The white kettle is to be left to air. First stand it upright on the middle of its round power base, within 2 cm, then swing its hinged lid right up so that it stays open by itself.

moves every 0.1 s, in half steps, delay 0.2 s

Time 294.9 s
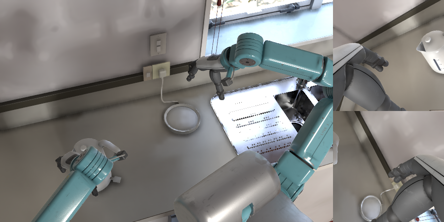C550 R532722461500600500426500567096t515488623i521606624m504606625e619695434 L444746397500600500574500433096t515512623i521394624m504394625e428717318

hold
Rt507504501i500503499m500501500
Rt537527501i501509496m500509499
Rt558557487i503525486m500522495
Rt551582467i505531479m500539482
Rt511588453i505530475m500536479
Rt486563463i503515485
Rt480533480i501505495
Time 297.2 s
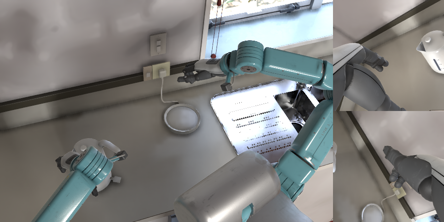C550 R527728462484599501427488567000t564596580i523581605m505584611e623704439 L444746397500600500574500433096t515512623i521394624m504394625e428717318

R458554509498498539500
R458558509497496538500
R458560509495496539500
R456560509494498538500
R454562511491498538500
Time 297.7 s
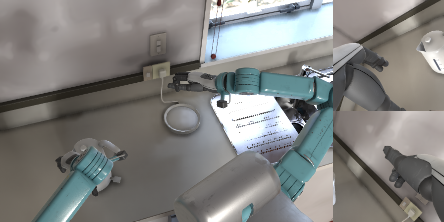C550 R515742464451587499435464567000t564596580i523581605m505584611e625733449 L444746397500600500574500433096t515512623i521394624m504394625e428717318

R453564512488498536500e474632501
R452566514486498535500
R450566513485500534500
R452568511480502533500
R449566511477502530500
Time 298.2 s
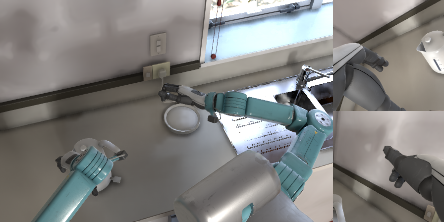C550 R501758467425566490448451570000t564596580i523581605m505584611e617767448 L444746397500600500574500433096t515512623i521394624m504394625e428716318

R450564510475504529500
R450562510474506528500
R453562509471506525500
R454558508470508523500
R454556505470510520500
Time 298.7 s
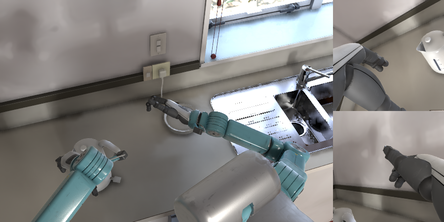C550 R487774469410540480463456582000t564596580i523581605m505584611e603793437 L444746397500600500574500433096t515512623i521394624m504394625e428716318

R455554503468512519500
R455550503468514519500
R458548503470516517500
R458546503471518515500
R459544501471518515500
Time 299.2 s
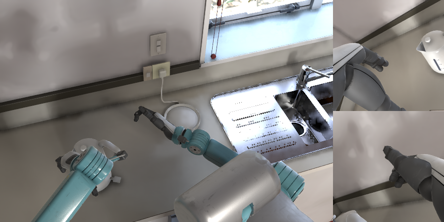C550 R475787470403516482478476595000t564596580i523581605m505584611e585808421 L444747397500600500574500433096t515512623i521394624m504394625e428716318

R463538499472516514500
R468532499476516512500
R478522499484512508500
R488510499
hold
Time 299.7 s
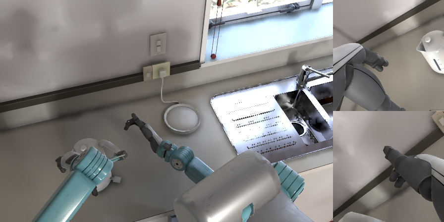C550 R465797471400501494494499600000t564596580i523581605m505584611e568813403 L444747397500600500574500433096t515512623i521394624m504394625e428716318

hold
R498502499
R484508491
R468514483
R454518478e465498486
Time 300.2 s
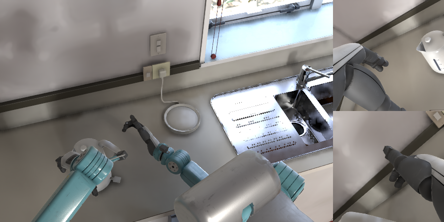C550 R464798471400500495495500600000t564596580i523581605m505584611e566813402 L444747397500600500574500433096t515512623i521394624m504394625e428716318

R448522473e462496487
R443524472e461492488
R446524472e460490487
R457518477e466490489
R469514484e476494492
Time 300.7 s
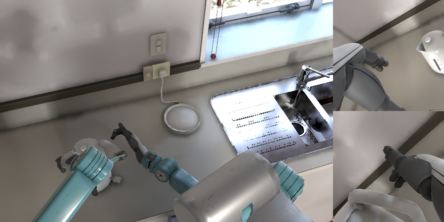C550 R451803464400500495495500600000t564596580i523581605m505584611e556812399 L444746397500600500574500433096t515512623i521394624m504394625e428716318

R482508491e485496496
R489506494e492498497
Re496498499
hold
hold
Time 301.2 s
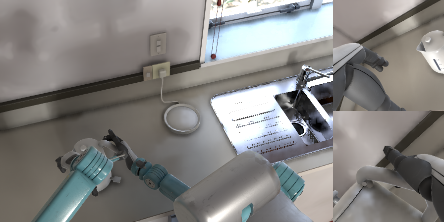C550 R445806461400500495495500600000t564596580i523581605m505584611e552811398 L444747397500600500574500433096t515512623i521394624m504394625e428717318

Ri500493504m499493504
Ri501493504
Ri501490500m499492503
Ri500487495m501486494
Ri499488495m501486494
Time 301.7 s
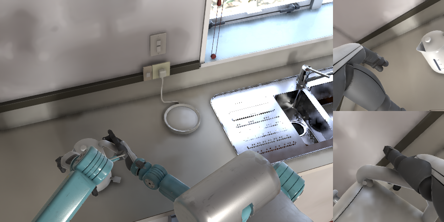C550 R445806461400500495495500600000t564596580i524574608m504577615e552811398 L444747397500600500574500433096t515512623i521394624m504394625e428717318

Ri499489494m501487493
Ri499490493m500488492
Ri499490492m500489492
Ri499491492m500490491
Ri499492491m500491491
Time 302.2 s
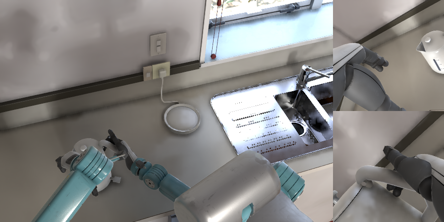C550 R445806461400500495495500600000t564596580i523555598m505557603e552811398 L444747397500600500574500433096t515512623i521394624m504394625e428717318

Ri499493491m500492490
Ri499494491m500493490
Ri499495491m500494490
Ri499495491m500495490
Ri499496490m500495490
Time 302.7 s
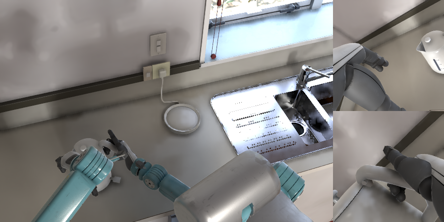C550 R445806461400500495495500600000t564596580i521544584m505545588e552811398 L444747397500600500574500433096t515512623i521394624m504394625e428717318

Ri499497490m500496490
R502498501i500497490m501497490
R502496501i501498491m501498490e503500502
R502494501499500502500i501499491m501499490e505500504
R503490500i501499491m500500490e505502504
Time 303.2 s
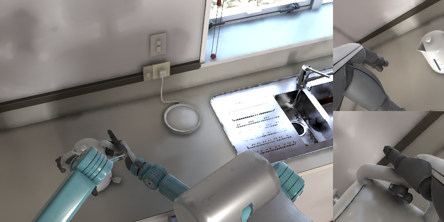C550 R444806461400500495495500600000t564596580i520539571m506539572e552811398 L444747397500600500574500433096t515512623i521394624m504394625e428717318

R501482498i501500491m500500491e503502502
R501470498500500503500i500500491m499501491e502500507
R501460498m499502493e504498511
R501454498499500504500i499502495m499502497e505498516
R498448499i500504499m500502503e504498518
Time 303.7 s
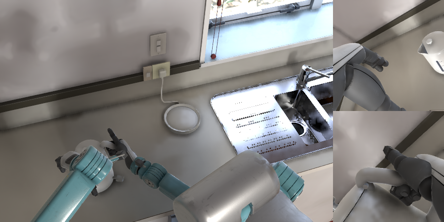C550 R445802461400500496496500600000t564596580i520536564m505540559e553811399 L444746397500600500574500433096t515512623i521394624m504394625e428716318

R500456500e502500517
R500464500e502498514
R501480498
hold
hold
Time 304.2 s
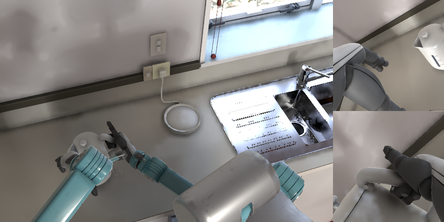C550 R445794461400499496496500600000t564596580i519538567m505542562e554810402 L444746397500600500574500433096t515512623i521394624m504394625e428716318

hold
hold
R500496500496500502500
R508494503
R519494512497502500500e516504512
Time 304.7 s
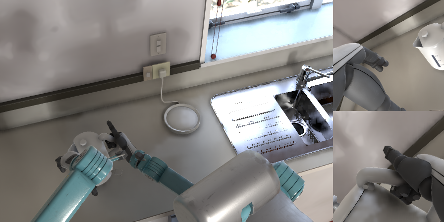C550 R445794461400499496496500600000t564596580i519538567m505542562e554810402 L444747397500600500574500433096t515512623i521394624m504394625e428716318

R535494527499506502500e528506519
R553494540498508503500
R567490551498510503500
R579490558496510502500
R586490562497510500500
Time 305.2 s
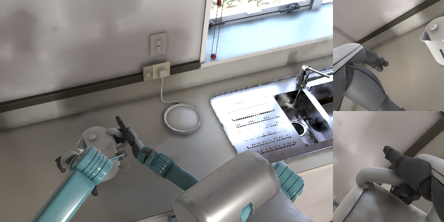C550 R455793469400498501501501600000t564596580i519538567m505542562e562812407 L444747397500600500574500433096t515512623i521394624m504394625e428717318

R588490566499512502500
R588492566498512503500
R586492565498512503500
R586492565498512503500
R586494565496510502500
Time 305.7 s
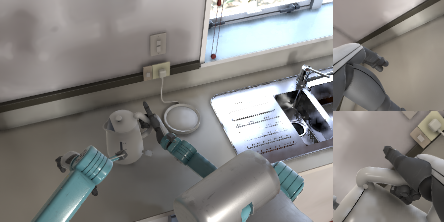C550 R478792487401498511511502599000t564596580i519538567m505542562e577812414 L444747397500600500574500433096t515512623i521394624m504394625e428717318

R586496565497510500500
R586496565499512502500
R586496565498512503500
R586498565498512503500e547480521
R586498565498514503500e544480521
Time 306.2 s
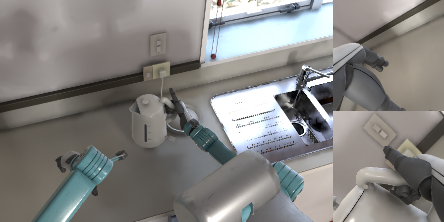C550 R501792505402498521521503598000t564596580i519538567m505542562e591808420 L444747397500600500574500433096t515512623i521394624m504394625e428717318

R586502562496514502500
R581502559496514502500
R573504553499512502500
R560506543499512502500
R547504533498510503500
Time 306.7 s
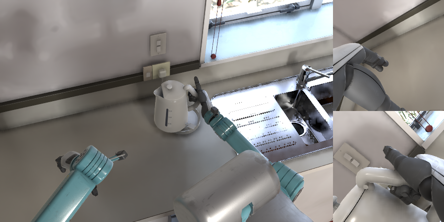C550 R523794522405497532532504595000t564596580i519538567m505542562e601803425 L444747397500600500574500433096t515512623i521394624m504394625e428717318

R535502524498508503500
R524502515499506502500
R514500508499504502500
hold
R500494500
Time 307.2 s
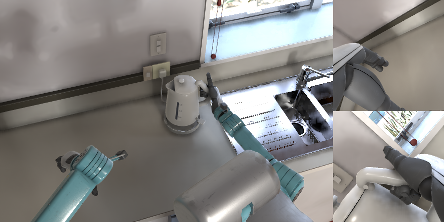C550 R532796528408497538538505592000t564596580i519538567m505542562e603802426 L444747397500600500574500433096t515512623i521394624m504394625e428717318

hold
hold
hold
hold
R500492497
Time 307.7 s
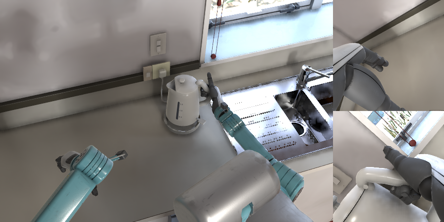C550 R532796529408497538538505592000t564596580i519538567m505542562e602802426 L444747397500600500574500433096t515512623i521394624m504394625e428717318

R500492497
hold
hold
R501500496
R500506493
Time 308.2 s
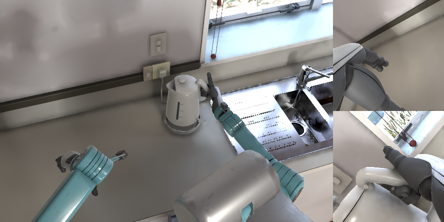C550 R531795528408497538538505592000t564596580i519538567m505542562e602802426 L444747397500600500574500433096t515512623i521394624m504394625e428717318

R500512493
R500512493
R501512496
R501512498
R500510500
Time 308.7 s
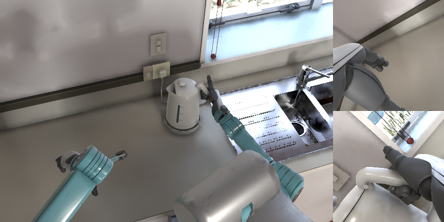C550 R532799527408497538538505592000t564596580i519538567m505542562e602804424 L444747397500600500574500433096t515512623i521394624m504394625e428717318

R498506499
R500502497
R500500497
hold
hold
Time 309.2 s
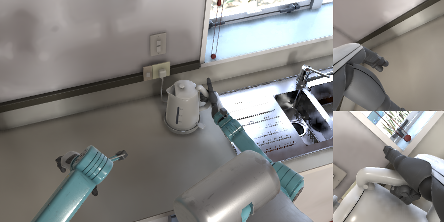C550 R532802527408497538538505592000t564596580i519538567m505542562e601804423 L444747397500600500574500433096t515512623i521394624m504394625e428717318

R500498500i500498504m500500508
Ri501498506m501500509
R501498498i502502510m500501509
Ri502503510m500502510
Ri501504510m500503510
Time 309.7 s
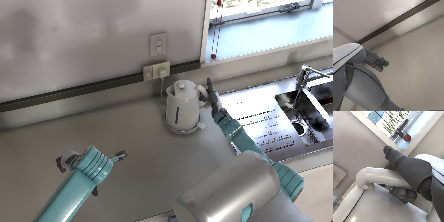C550 R532801527408497538538505592000t564596580i520536574m505542571e601804424 L444747397500600500574500433096t515512623i521394624m504394625e428717318

Ri501505510m500503510
Ri501506510m500504510
Ri500507510m500505510
R500506500501500498500i500508509m500506510
Ri500509509m500507510
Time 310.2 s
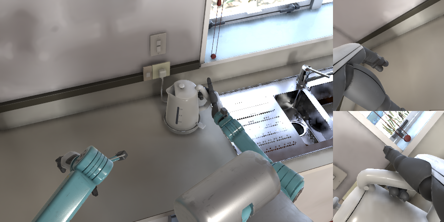C550 R532801527408497538538505592000t564596580i522544590m505546587e601804423 L444747397500600500574500433096t515512623i521394624m504394625e428717318

Ri500509509m500508509
Ri500508507m500509509
Ri499506506m500510508
Ri499504505m499511508
R499502502i500502504m499512507
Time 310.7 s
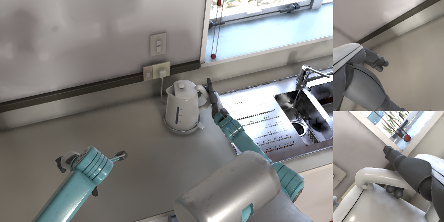C550 R532802527408497538538504592000t564596580i521557603m505559602e601804423 L444747397500600500574500433096t515512623i521394624m504394625e428717318

R499504502i500502504m500512506
Ri500502504m500513506
Ri500503504m500513505
Ri500503504m500510504
Ri499503504m500508504
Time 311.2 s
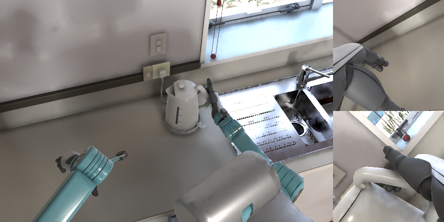C550 R532803527408497538538505592000t564596580i521561610m505578612e601804423 L444747397500600500574500433096t515512623i521394624m504394625e428717318

R499498502i499502504m500505504
R499498504m500505503
R504498508i500502503m500505503
R512500511i500504504m500505503
R518498513i500504504m500504503
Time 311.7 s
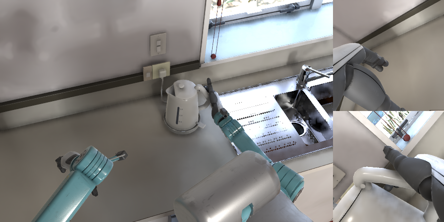C550 R532802528408497538538505592000t564596580i520564615m505589618e601804424 L444747397500600500574500433096t515512623i521394624m504394625e428717318

R525494514i500505503m500505503
R527480511498500496500i500505503m500505502
R529458505497500488500i500505503m500505502
R519432494494500481500i500505503m500505502
R504412485494500478500i500505502m500505502e564438528
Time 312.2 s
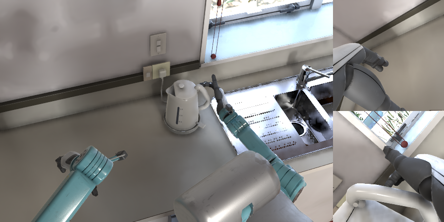C550 R538798531408501538538504592000t564596580i520572621m504597622e608799427 L444747397500600500574500433096t515512623i521394624m504394625e428717318

R477408477494498475500i500505502m500505502e549434537
R452414474494498475500i500505502m500505501e522444547
R437436474494498478500i500504502m500505501e495462546
R431462478496500482500i501505502e474478541
R440484483497500488500i501505501
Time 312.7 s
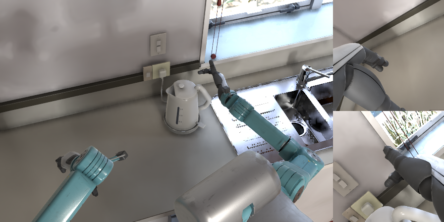C550 R531778525410522537538501592000t564596580i520580625m504605625e616785437 L444747397500600500574500433096t515512623i521394624m504394625e428717318

R454496488499498492500i500506501
R469502494499498494500i500506501
Ri500505501
R497500500i500505500
Ri500506500
